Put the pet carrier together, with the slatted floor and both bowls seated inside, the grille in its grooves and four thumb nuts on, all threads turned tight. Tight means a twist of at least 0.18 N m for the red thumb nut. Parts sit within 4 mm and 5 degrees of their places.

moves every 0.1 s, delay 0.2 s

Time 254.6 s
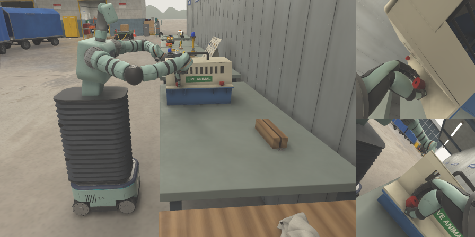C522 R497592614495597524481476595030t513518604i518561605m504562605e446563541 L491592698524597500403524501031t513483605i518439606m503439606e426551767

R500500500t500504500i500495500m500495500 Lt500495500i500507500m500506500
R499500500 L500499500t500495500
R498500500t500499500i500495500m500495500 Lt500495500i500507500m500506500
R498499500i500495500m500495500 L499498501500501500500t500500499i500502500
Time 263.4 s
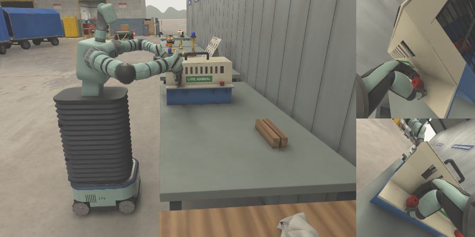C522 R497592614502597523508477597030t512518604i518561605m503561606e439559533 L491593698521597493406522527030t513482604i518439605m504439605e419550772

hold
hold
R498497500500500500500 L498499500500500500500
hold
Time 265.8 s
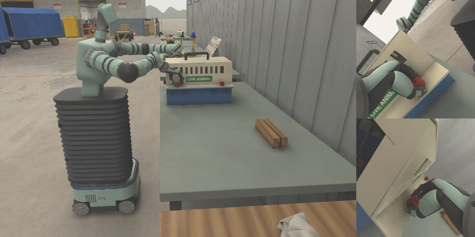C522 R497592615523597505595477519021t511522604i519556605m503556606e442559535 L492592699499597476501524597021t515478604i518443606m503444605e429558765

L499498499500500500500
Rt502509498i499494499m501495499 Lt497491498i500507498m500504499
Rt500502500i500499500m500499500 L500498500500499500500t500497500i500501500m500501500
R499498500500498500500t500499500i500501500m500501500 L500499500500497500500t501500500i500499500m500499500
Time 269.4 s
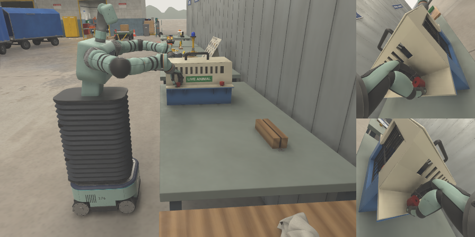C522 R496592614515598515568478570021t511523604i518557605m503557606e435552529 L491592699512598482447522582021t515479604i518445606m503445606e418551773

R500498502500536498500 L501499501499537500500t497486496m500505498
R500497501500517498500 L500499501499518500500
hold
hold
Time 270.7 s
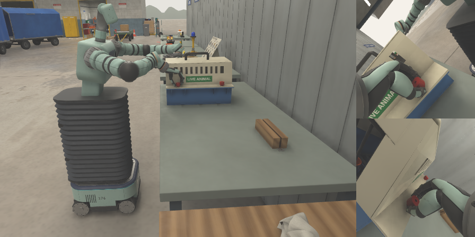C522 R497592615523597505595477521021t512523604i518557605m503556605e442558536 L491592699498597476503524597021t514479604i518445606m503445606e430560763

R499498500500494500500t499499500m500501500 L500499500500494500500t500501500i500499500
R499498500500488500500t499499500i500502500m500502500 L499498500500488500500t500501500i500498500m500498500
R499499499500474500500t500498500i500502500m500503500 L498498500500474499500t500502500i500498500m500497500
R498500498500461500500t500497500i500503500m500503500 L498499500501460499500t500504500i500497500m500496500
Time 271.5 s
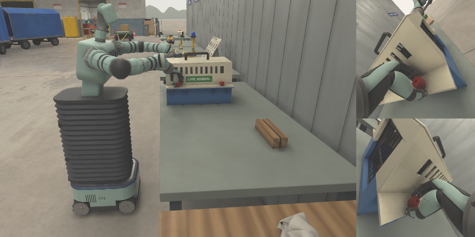C522 R496593615516598515570478568029t512518604i518561605m503561606e435553529 L492593699511598481450522584031t514483604i519440606m503440606e419554772

R501498500501461500500t501500500i500501500 L499498498499461500500
R500498500501458500500m500499500 L500498498499457499500
R500498500501458500500 L500498498500456499500
R499498501501473500500 L500497499500472498500i500500499
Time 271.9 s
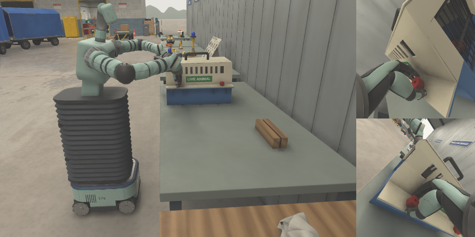C522 R497592614504597522522477595031t512518604i518560605m503562606e439559533 L491593699519598491412522542031t513482604i518438606m503439606e418550772

L500497500501490499500
L498498501501498500500i500501500
hold
hold
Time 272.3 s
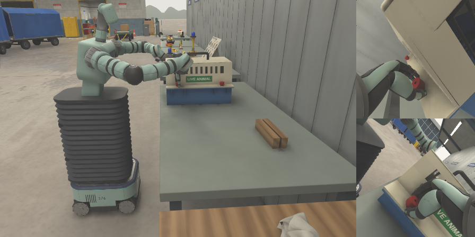C522 R497592614495597524482476595031t512518604i518561605m503561606e446563541 L492592698523597500403523502031t513483604i518438605m503439606e426554767

L500499500
Rt500505500i500495500m500494500 Lt500495500i500506500m500506500
L500498500
Rt500505500i500495500m500494500 Lt500498500i500506499m500506499
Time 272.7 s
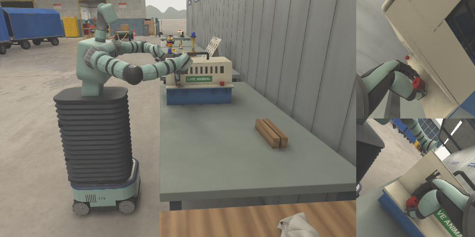C522 R497592614495597523483476596030t512518604i518561605m503561606e446562541 L492593699523597500403523502031t513482604i518439606m503439606e426554767

Rt500499500i500495500m500494500 Lt500501500i500507500m500506500
R499499501500501500500t501504499i500498499m500498499 L499498500500501500500t500498500i500502500m500501500
R498499501500502499500t501510498i499495499m500497498 L499498500500502500500t500491498i500504499m500502499
R498499500500513499500t501517496i499493498m500496498 L498499500500513500500t501485496i499507497m501503498
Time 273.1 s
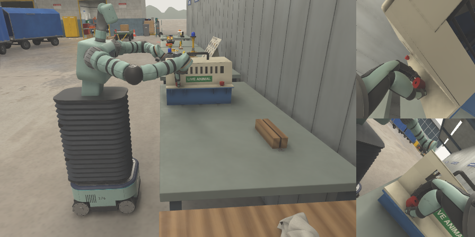C522 R497592614495597524483476596024t512519605i518556606m503555606e446562541 L492592699523597500403523502024t513482605i518445606m503446606e426554767

R498499500500532500500t502518496i499492498 L498499501500532500500t501482496i499510497m501505498
R497498501500542500500i500491497m501495498 L499499502500543500500t501484496
R497498501500542499500m501494498 L499498502500542500500i500510497m500506498
R498499501500539499500 L501498503499539499500i500511496
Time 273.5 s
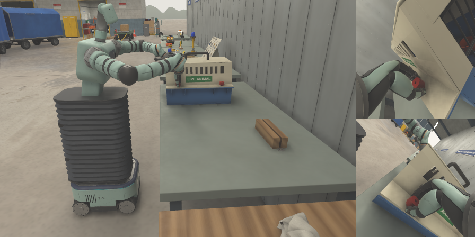C522 R497592614503597523515477596021t512521605i518556605m503555606e441561535 L492593698521598493408522534022t513479604i518445606m504445606e421552771

R497499502501538500500 L502498503499538499500e503509498
R497499503501539500500e501505501 L502499503500539500500
R498499503500542500500 L502499502499543500500
R499499502500547500500 L501498501499547500500
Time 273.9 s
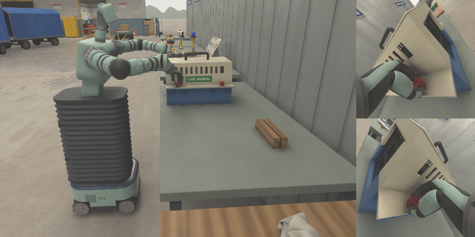C522 R496592615515597518561477576021t511522604i519556605m503556606e434553529 L492592699514598483438522575021t515479604i518445605m503446606e418550773

R500498502500538499500t504514496i499490497m500491496 L500498500499538500500t497485496
R500497501500518498500 L500498500499519500500
hold
hold
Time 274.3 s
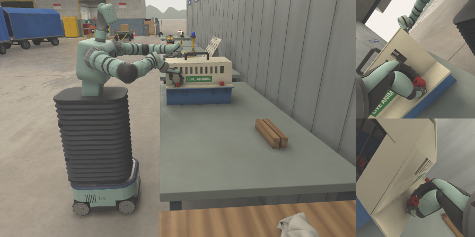C522 R497592615522597507594477526021t511522604i519556605m503556606e441559535 L492592699501597477494523597021t515479604i518444605m503446605e428559765

Rt503513497i499492498m501494498
Rt502507499i499496499m500497499 Lt498492498i499506498m500502499
Rt499500500i500499500m499500500 L499498500500499500500t501500500i500501500m500501500
R499498500500497500500t500499500i500501500m500501500 L499498500500496500500t500501500i500499500m500499500
R499498500500491500500t500499500i500501500m500502500 L499498500500491500500t500501500i500498500m500498500
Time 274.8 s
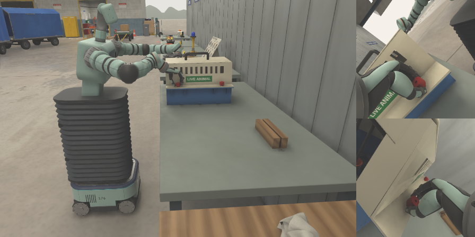C522 R497592615523597506594476523022t512521605i518556605m503556606e442559536 L492592699501597476498524597022t515479604i518444605m503446605e429559764

R498499499499480500500t500498500i500502500m500502500 L498498500500481500500t499502500i500498500m500498500
R498500498499466500500t500498500i500503500m500503500 L497499500500466500500t500502500i500497500m500497500
R499499498500458500500t500497500 L497499499500458500500t500503500m500497500
R500498497501459500500e492492493 L497498498500459500500t500501500i500498500
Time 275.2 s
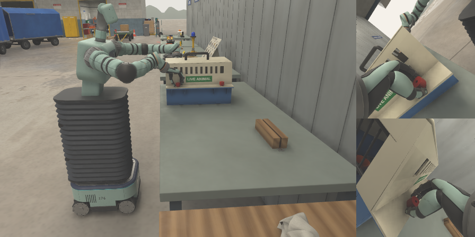C522 R497592615522597509590477538026t512519605i518557605m503558606e439558533 L492592699504597477482523596026t515482605i518442606m503444606e425558767

R502498497501462500500m500502500 L497498498499462500500t499500500m500497500
R502498498501462500500t501500500 L497499497499463500500t498499500
R501498499501461500500i500501500 L498498497499462500500i499500500e507513495
R500498500500459500500m501500500 L500498499500459499500
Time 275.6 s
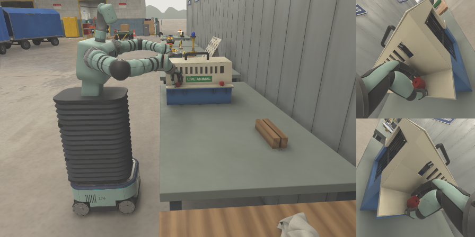C522 R496592615513597519552477583031t512517605i518560605m503560606e435554529 L492593699516598485430522567031t515483605i519439606m503441606e417549773

R500498501500456500500i499501500 L501498500500455499500t499500500
R499498501501468500500m501500499 L501497499499467498500
R499498500500487500500 L500497500500486498500
R498498500499497499500 L498497500
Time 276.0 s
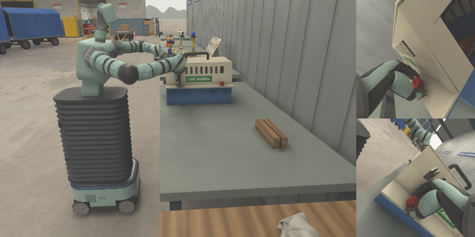C522 R497592614499597523493477597031t512517605i518561605m503561606e444561538 L492593698522597496404522514031t513483605i518439606m503439606e423554769

Lt500499500
R498498500500500500500
hold
Rt500505500i500496500m500497500 Lt500496500i500505500m500505500
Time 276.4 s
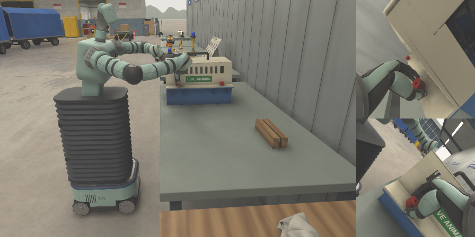C522 R497592615497597523482476595031t512517605i518561605m504561605e446562541 L492592698524597499403524502031t513483605i518439606m503439606e426555767

Rt500506500i500495500m500496500 L499499501t500495500i500506500m500506500
R498498501500501500500t500506500i500495500m500496500 L498499501t499500500i500507500m500506500
Rt500500499i500495500m500496500 L499499501500501500500t500501500i500507500m500506500
R498498501500501500500i501500500m500496500 Lt500497499i500503499m500502499
